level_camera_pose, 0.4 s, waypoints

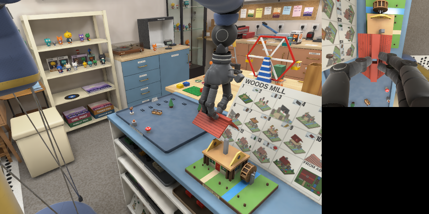R 176 341 655, -6 100 -2, -83 -6 -55, 12, tips 0 -19 176, 15 15 178, -15 15 178. Camera 544, -3 43 90, 100 7 0
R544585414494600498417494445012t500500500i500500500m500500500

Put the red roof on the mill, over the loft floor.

R549591395494600496419493442000t500518492i500484494m500486495
